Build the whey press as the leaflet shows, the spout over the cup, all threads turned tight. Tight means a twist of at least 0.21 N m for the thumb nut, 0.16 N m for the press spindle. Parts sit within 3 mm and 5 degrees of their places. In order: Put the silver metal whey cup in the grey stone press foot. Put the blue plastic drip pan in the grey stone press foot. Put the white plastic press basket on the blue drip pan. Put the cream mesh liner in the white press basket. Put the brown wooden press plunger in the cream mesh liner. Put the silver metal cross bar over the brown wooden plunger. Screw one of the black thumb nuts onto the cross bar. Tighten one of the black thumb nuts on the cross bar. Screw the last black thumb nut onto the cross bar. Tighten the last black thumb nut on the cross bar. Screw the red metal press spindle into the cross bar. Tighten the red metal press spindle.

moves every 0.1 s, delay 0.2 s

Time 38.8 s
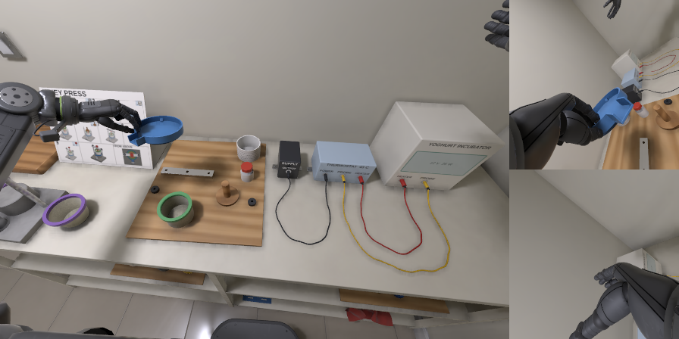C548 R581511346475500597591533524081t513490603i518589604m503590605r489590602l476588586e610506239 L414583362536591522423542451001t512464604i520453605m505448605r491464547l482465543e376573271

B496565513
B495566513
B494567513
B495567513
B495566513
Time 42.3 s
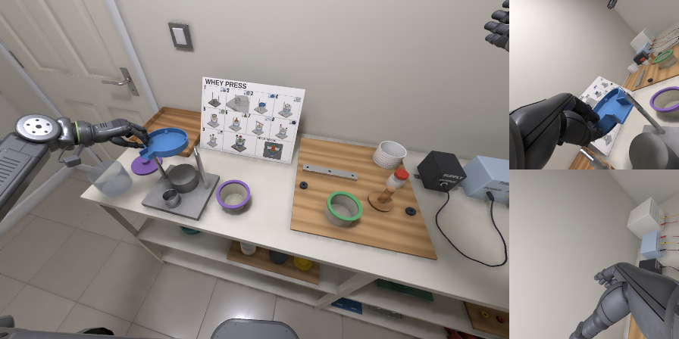C548 R581511346475500597591533524081t513490603i518589604m503590605r489590602l476588586e614506239 L416601361535588533431548446001t512464604i520454605m505448605r491464547l482465543e380582261

L504560493506490498500
L502546495
L501528497
hold
hold
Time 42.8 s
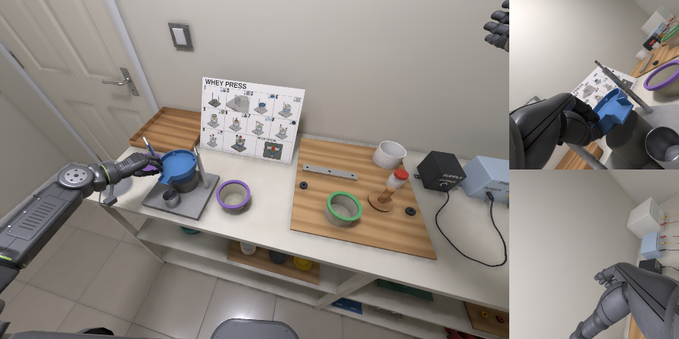C548 R581511346475500597591533524081t513490603i518589604m503590605r489590602l476588586e614506239 L418625359533583544440555442001t512464604i520454605m505448605r491464547l482465543e385594254

hold
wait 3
L500499499
L499499499
L499498499
hold
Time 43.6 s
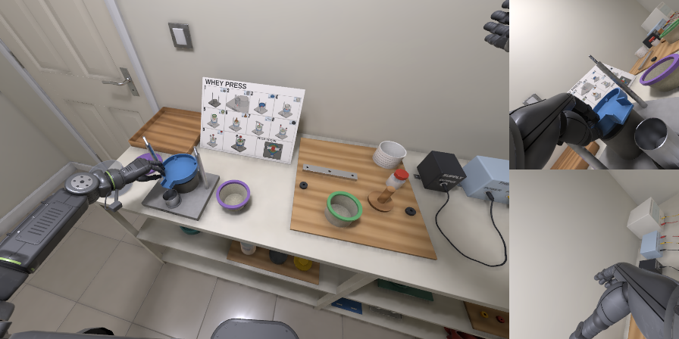C548 R581511346475500597591533524081t513490603i518589604m503590605r489590602l476588586e614506239 L417628359532583545440555442001t512464604i520454605m505448605r491464547l482465543e385595254

hold
hold
L501504499501499500500
L501508500
L501511500
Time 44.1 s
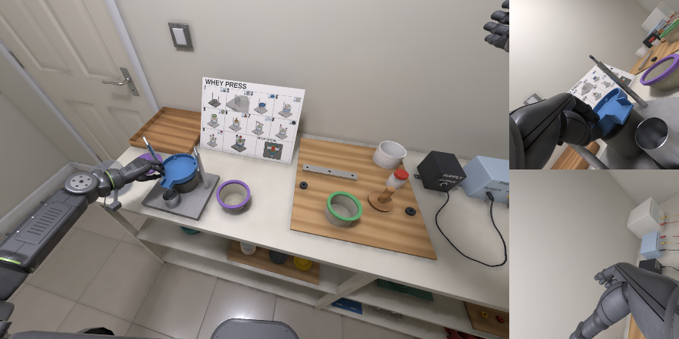C548 R581511346475500597591533524081t513490603i518589604m503590605r489590602l476588586e614506239 L417628359532583545440555442001t512464604i520454605m505448605r491464547l482465543e385595254

L501511500500499500500
L501510499
L501509499
hold
L500503499
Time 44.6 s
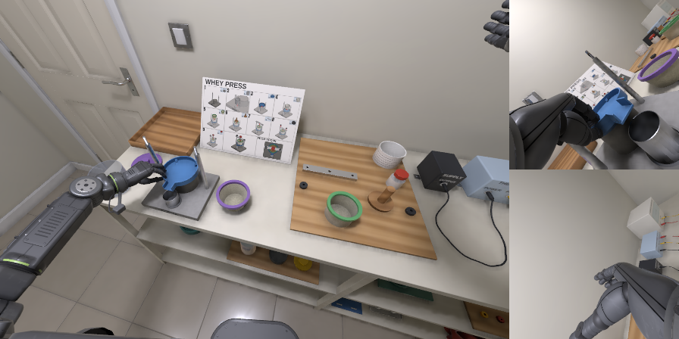C548 R581511346475500597591533524081t513490603i518589604m503590605r489590602l476588586e614506239 L418632359532583545441555441001t512464604i520454605m505448605r491464547l482465543e387597254

hold
hold
hold
Lt502493498i499506498m500504499
Lt501498499i500502499m500501499
Lt500501500i500499500m500499500
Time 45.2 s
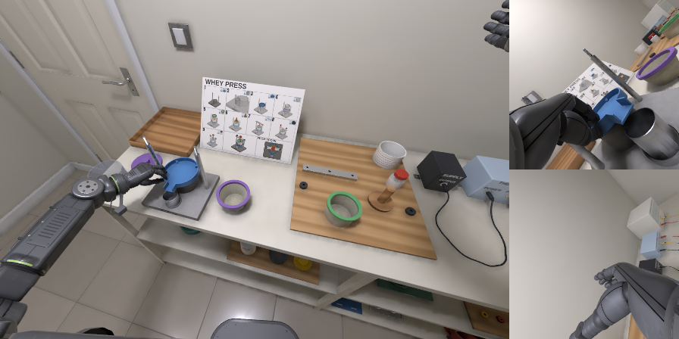C548 R581511346475500597591533524081t513490603i518589604m503590605r489590602l476588586e614506239 L417633359532583545441555441001t512464604i520454605m505448605r491464547l482465543e388598254

Lt500501500i500498500m500498500
Lt500502500i500498500m500498500
Lt500502500i500497500m500498500
Lt501508500i500494500m500495500r500501501l500501501
Lt501510500i500493500m500494500r500500503l500500502
Lm500497500r500502505l500501503
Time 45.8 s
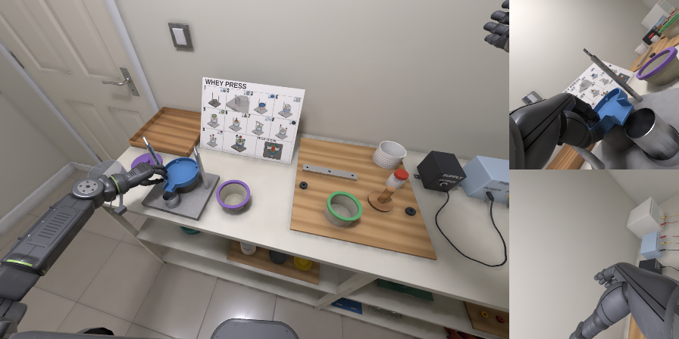C548 R581511346475500597591533524081t513490603i518589604m503590605r489590602l476588586e614506239 L417633359532583546441555441007t512467604i520451605m505445605r491464547l482465543e388598254

Lt500505500m500501500r500501503
Lm500503500r500502503l501502504
Lm500503500r500501503
L500497499t500502500i500499500m500501500
L500489499l500500502
L500478499t500501500r500500501
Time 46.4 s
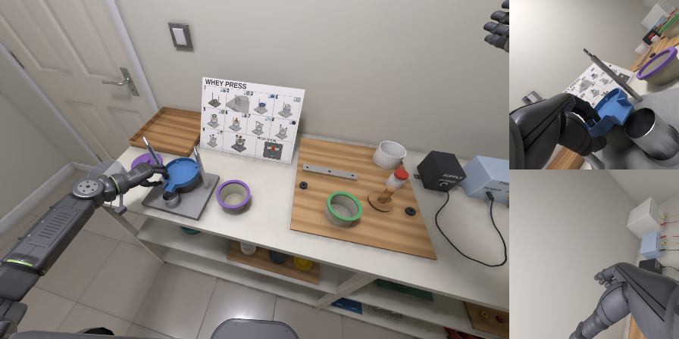C548 R581511346475500597591533524081t513490603i518589604m503590605r489590602l476588586e614506239 L417633359532583546441555441020t513477604i520444605m505443605r492467553l482467548e388598254

L501462499r500500501
L503450500500499500500e478469500
L504453501497493501500e474459500
L506463502494486501500
L507473502493481501500
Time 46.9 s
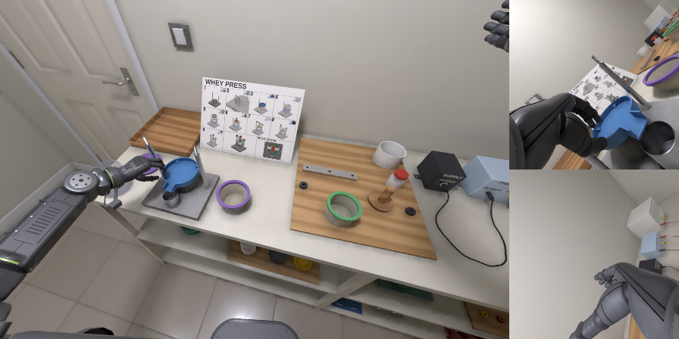C548 R581511346475500597591533524081t513490603i518589604m503590605r489590602l476588586e614506239 L418621360531583546441554440022t513478604i520443605m505443605r492467555l482467550e381589254

L508478501493479500500
L510479501493478499500
L511479502493477499500
L510480504492476499500
L507481507492474500500
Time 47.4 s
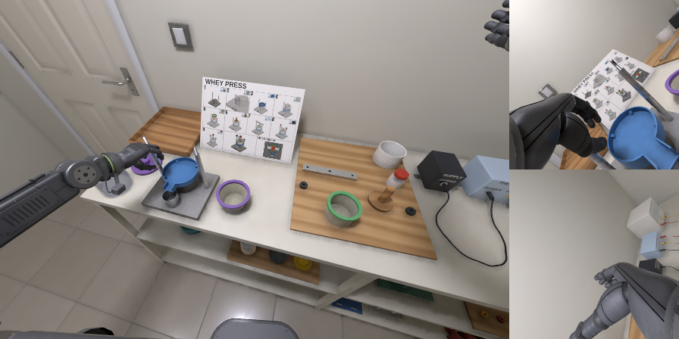C548 R581510346475500597591533524081t513490603i518589604m503590605r489590602l476588586e614505239 L420612361518589542457546422022t513478604i520443605m505443605r492467555l482467550e375574256

L506482508492473500500
L506483509492473501500
L508484513493475501500
L510485520493478501500
L515489534495485500500
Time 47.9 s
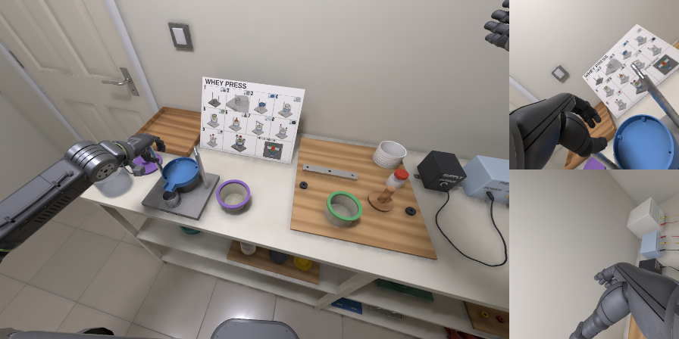C548 R581510346475500597591533524081t513490603i518589604m503590605r489590602l476588586e614505239 L423605363505593536486536408022t513478604i520443605m505443605r492467555l482467550e381585263

L518495550
L520500561
L520504566
L518504558500500501500
L514503545
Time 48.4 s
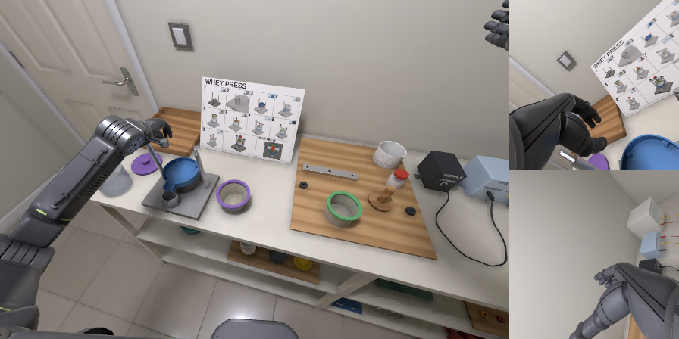C548 R581510346475500597591533523081t513490603i518589604m503590605r489590602l476588586e614505239 L427603377500595531502531405022t513478604i520443605m505443605r492467555l482467550e393591278

L509502528
L505501514
hold
hold
hold
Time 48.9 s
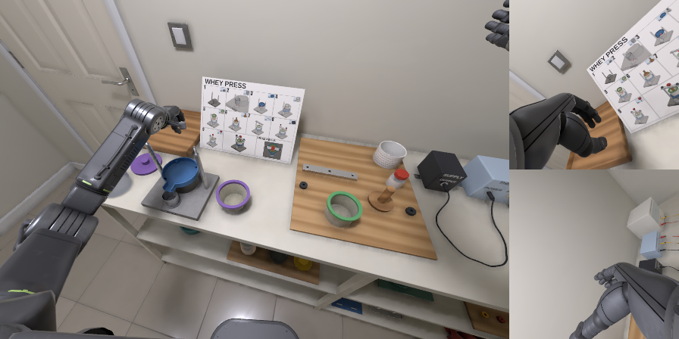C548 R581511346475500597591533524081t513490603i518589604m503590605r489590602l476588586e614505238 L432604394499595530502530405022t513478604i520443605m505443605r492467555l482467550e405590291

hold
hold
hold
L499500499
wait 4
B501496496
B503488488
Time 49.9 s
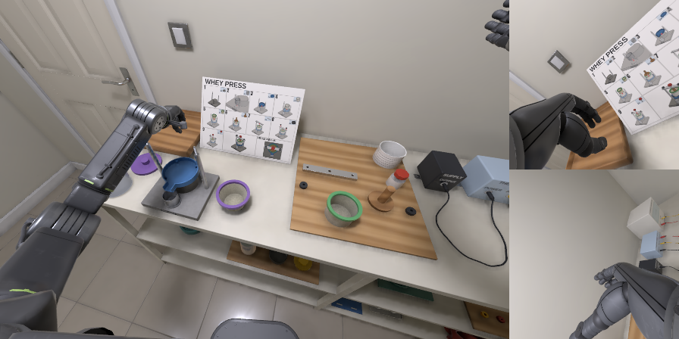C548 R581510346475500597591533524081t513490603i518589604m503590605r489590602l476588586e614505238 L432604395499595531502531405022t513478604i520443605m505443605r492467555l482467550e406590292

B505478477
B507468467
B509459457
B511452449
B512446443
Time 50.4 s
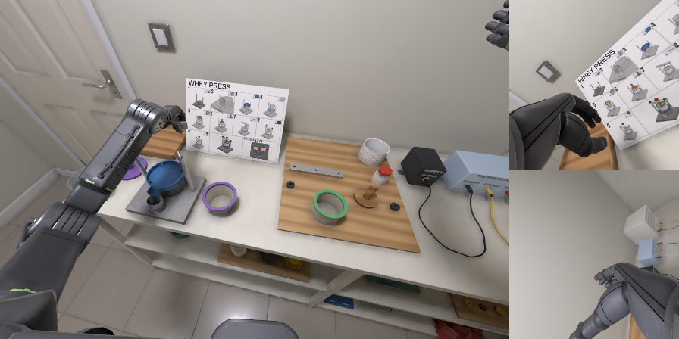C548 R582510346475500597592532523081t513490603i518589604m503590605r489590602l476588586e616506239 L433605395500595531502531405022t513478604i520443605m505443605r492467555l482467550e408590292

B512441438
B512437435
B513436433
B513436433
B512438435
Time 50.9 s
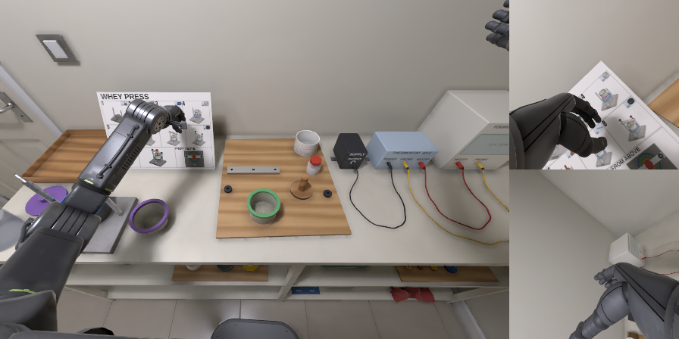C549 R581510345475500597592533524081t513490603i518589604m503590605r489590602l476588586e615505238 L432605395499595530502530405022t513478604i520443605m505443605r492467555l482467550e406590291

B511441439
B511447445
B510454452
B509462459
B507470468
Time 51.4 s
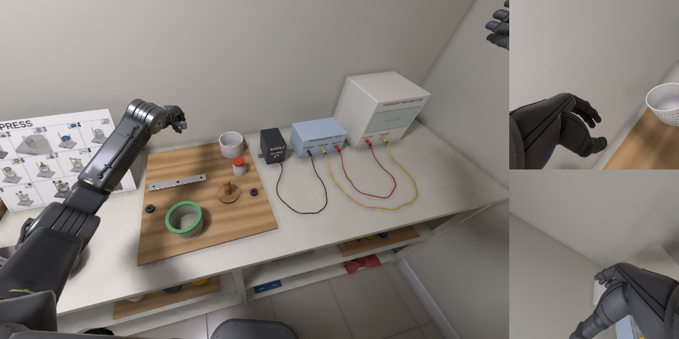C549 R581511345475499597591533524081t513490603i518589604m503590605r489590602l476588586e615506236 L432604395499595531502531405022t513478604i520443605m505443605r492467555l482467550e408590293

B505480479
B502490490
hold
hold
hold
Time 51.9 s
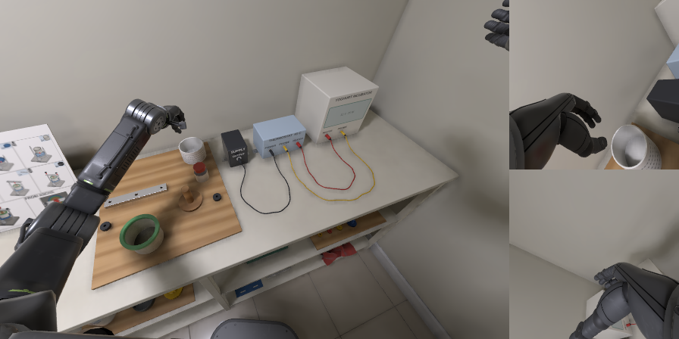C549 R581511345475500597591533524081t513490603i518589604m503590605r489590602l476588586e612505238 L431604395498595530502531405022t513478604i520443605m505443605r492467555l482467550e403590291

hold
hold
hold
hold
hold
